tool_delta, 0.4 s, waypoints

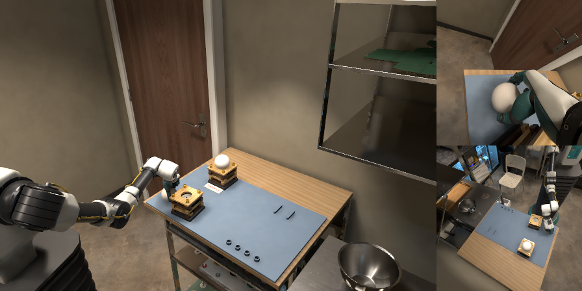R -274 936 1244, -1 100 0, -15 0 99, 73, tips 15 2 124, 24 90 126, 6 90 125, -10 40 66, -22 39 59. Base. Camera 983, -2 48 87, 100 5 0

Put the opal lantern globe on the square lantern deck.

R500500500500500500481t501524499i499488500m500487499r500500495l502501496 B500500500
